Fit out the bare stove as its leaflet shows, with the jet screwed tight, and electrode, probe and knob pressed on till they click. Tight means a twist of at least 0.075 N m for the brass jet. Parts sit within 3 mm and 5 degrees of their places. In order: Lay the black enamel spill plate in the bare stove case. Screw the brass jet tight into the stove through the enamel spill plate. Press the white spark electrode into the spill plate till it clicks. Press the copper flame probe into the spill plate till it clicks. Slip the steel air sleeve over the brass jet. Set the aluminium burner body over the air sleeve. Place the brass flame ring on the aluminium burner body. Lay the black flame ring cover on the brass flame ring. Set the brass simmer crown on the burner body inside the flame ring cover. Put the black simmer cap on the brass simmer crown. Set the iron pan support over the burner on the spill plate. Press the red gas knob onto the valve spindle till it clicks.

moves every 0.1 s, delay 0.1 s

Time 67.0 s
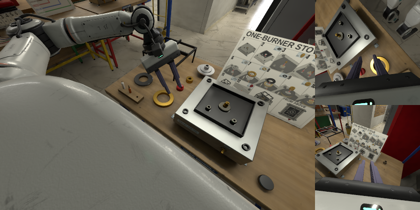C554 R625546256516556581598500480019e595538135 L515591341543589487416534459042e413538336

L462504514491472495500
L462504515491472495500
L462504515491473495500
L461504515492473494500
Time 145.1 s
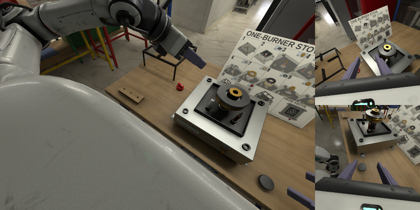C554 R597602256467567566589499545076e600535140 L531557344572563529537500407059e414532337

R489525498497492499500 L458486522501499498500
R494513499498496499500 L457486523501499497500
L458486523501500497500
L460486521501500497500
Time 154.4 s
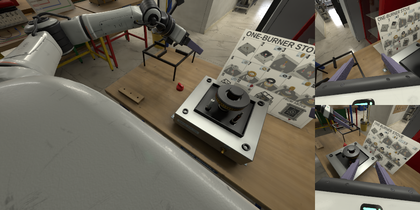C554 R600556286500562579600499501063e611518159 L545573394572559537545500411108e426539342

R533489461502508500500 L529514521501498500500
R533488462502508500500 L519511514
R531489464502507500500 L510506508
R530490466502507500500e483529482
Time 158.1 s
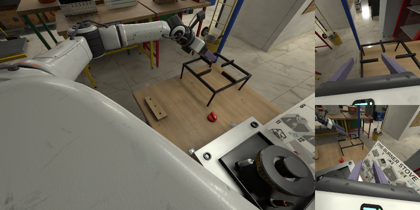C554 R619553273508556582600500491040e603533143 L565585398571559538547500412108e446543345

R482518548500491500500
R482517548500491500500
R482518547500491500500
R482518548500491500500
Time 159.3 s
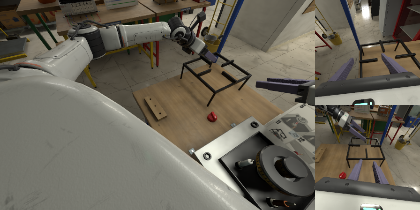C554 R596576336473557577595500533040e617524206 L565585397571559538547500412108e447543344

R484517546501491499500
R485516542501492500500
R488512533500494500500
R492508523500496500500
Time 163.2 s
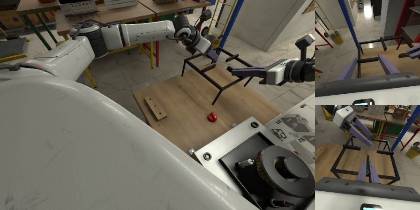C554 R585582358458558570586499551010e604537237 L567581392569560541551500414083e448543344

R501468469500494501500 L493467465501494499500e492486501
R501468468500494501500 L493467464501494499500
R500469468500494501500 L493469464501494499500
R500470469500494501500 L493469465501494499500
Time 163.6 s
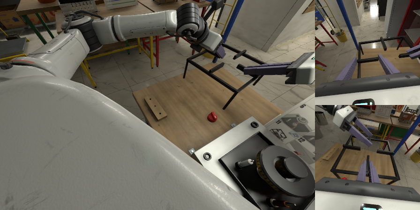C554 R585570344452558566580500559010e611531226 L564569377564560548560500420083e445538345

R500470470500493501500 L492469465501494499500
R500470469500493501500 L492469464501494499500
R500470469500494501500 L493469465501495499500
R500470470501494501500 L493469465501495499500
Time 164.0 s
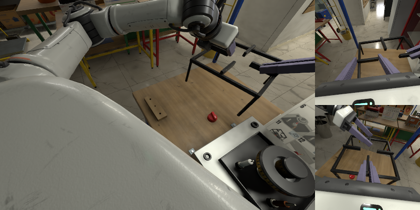C554 R585558331445558560574500567010e614526217 L560557362559560554567500426083e449534345

R500470470501493501500 L492469464501494499500e518481499
R500470470500493501500 L492469464501494499500e522478497
R500471472500494501500 L493471466501495499500e521478496
R500474474500495501500 L494474470501495499500
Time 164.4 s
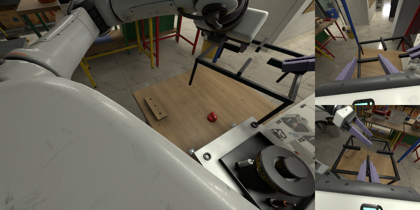C554 R585547319439558555567500574010e616523209 L557545346553560560574500433083e458526344

R500479480500496501500 L495479476501496499500
R500485486500497501500 L496484483e510484495
R500491493 L497490492501499499500e503488497
L498495497
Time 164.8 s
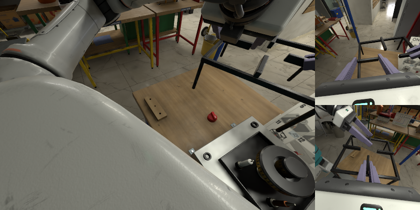C554 R584539311436558551563500578010e617520205 L555538337550560563578500437083e466518342

R500498499
hold
B499500499
B495500491
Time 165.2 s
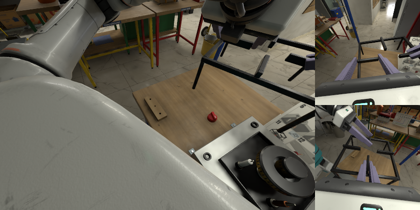C554 R584539311437558551563500578010e617520204 L555538337550560563578500437083e466517342

B488500477
B479501461
R501497496 L500496496 B471501447
B466502437
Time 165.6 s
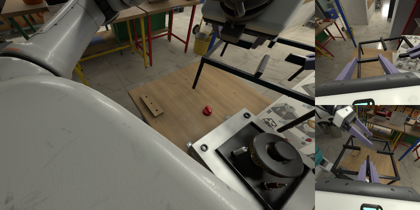C554 R584539311436558551563501578010e618520208 L555538337550560562578500437083e464517342

R501497497 B463502432
L499497499 B463502431
R500498499 B465502435
B469502443
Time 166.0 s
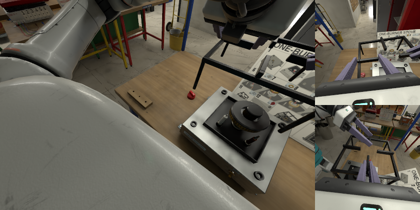C554 R585539310437558551563500578010e619520209 L555538337550560563578500437083e464517343

B476502455
L498498501 B484501469
R500499501 B493500485
R499499502 L498499502
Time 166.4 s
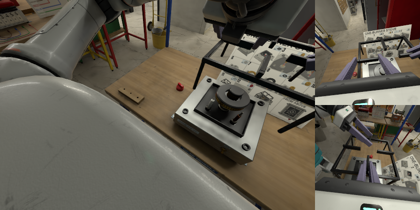C554 R585539311436558551563500578010e618520205 L555538337550560563578501437083e466517342

hold
hold
R500497498
hold
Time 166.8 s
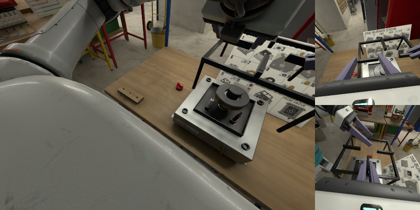C554 R584539311436558551563500578010e617520204 L555538337550560563578500437083e466517342

L499497499
hold
hold
R499507499 L499507499500500500500
R499517499 L498517499
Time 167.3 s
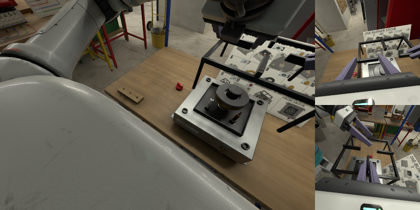C554 R584539311436558551563500578010e617520204 L555538337550560563578500437083e466517342

R499527500 L498526500
R499531500 L498530500
R499534500 L497534500
R499534500 L497534500500500499500
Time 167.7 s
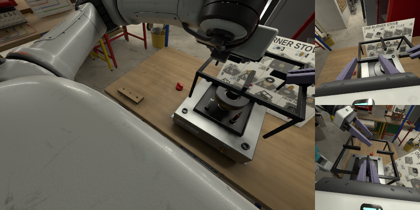C554 R584552311436558551563500578010e618525203 L555551338550560563578501437083e465523343

R499530500 L497530500
R499524499 L498524499
R500519499 L498518499
R500514499 L499514498
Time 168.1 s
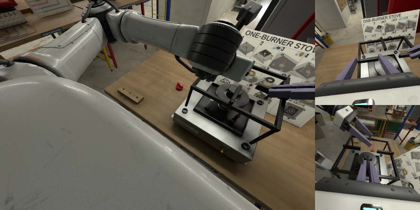C554 R583566312436558551563500578010e618532203 L554564338550560563578500437083e463531344

R501507499 L499507499
hold
L499497499501500499500
hold
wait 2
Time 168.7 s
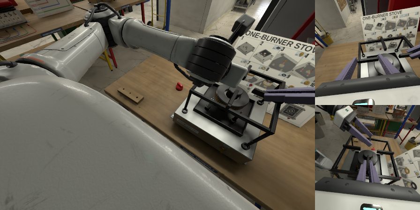C554 R583569312436558551563500578010e618534202 L554568338550560563578500438083e463533344

hold
R500498499e500497500 L499498499e499496501
R500500499501499500500e500498500 L498500499
R500502499 L498502499501499498500
R500503499 L499504499
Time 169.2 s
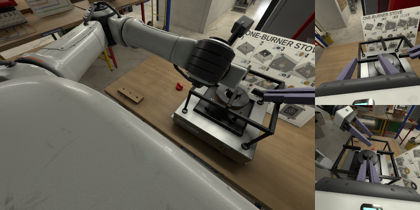C554 R583570312436558551562500578010e618533203 L554568338550559563578500438083e463532344

R500503499 L499503499500500499500
R500503499 L499503499
R500503499 L499503499
R500503499 L499503499
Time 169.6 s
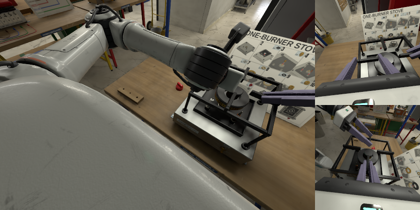C554 R583572312436558551562500579010e618534203 L554571338550559564579500438083e463534344

R500501499 L499501499
L499500499
hold
hold
L499498499500500500500
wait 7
R500501499500500500516 L500500500500500500518
hold
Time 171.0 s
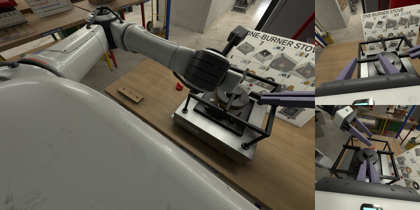C554 R583573312436558551562499579010e618535203 L554571338550559564579500438083e463535344

L500501500500500499500
hold
R500500500
hold
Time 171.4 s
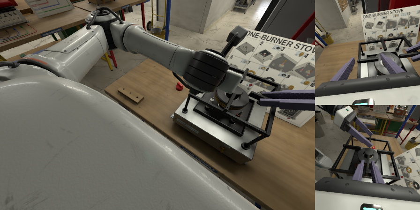C554 R584573312436558551562499579026e618535203 L554572338550558564579500438101e463535344

hold
hold
R504489497 L496490496
R509479492500501500500 L492480493500502501467
R515472485500504500500 L490475500499510504500
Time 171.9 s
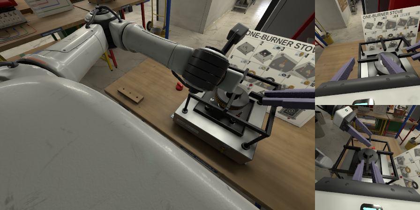C554 R585570311436558551562499578026e618534202 L553569337550558564578500438101e463534344

R518470481500508500500 L489476510499519506500
R519471477500513500500 L488482518499526507500
R520474473500516501500 L489489522499529508500
R521476471500518501500 L489493523499529509500
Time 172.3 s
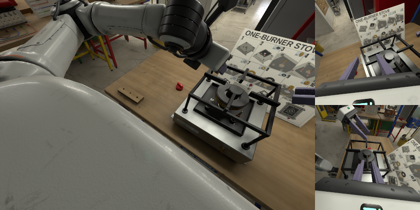C554 R593558302445558560573499568026e619529190 L548561342561565546556506417068e445529345

R522477471500518500500 L488497523499529509500
R521480471500518500500 L487500524499530508500
R521484471500518501500 L487502524499530508500
R522489470501518501500 L486509524499530509500
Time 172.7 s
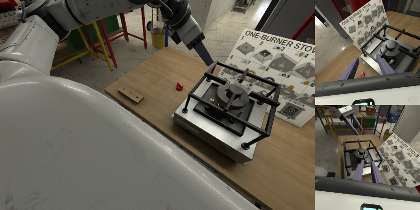C554 R602549289464557573589499545026e616527169 L543559352566573516515509401068e426529342

R523492470501518500500 L486517523499530509500
R523494470500518500500 L486530521499529508500
R522496470500518501500 L486541520500527507500
R522499470500518501500 L488548518500522506500
